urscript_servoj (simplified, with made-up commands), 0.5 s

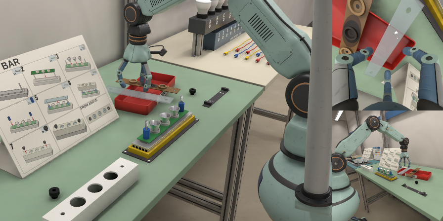R joints 8 36 77 1 59 -109, 567 -85 90, 0 0 -100, -18 98 0, 76, tips 0 -46 147, 40 23 146, -40 23 147. Torso joints 256. Base. Camera -145 1024 647, 42 -79 -45, -87 -49 5
servoj([0.1461, 0.6245, 1.3438, 0.0251, 1.0225, -1.9075])
rq_move(119)
set_thumb([0.000, -0.046, 0.147])
set_index([0.040, 0.023, 0.146])
set_middle([-0.040, 0.023, 0.147])
set_torso([0.256])
set_base([0.000, 0.000, 0.0000])

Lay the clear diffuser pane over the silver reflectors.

servoj([0.1459, 0.6541, 1.3666, 0.0260, 0.9657, -1.9081])
set_thumb([0.000, -0.045, 0.147])
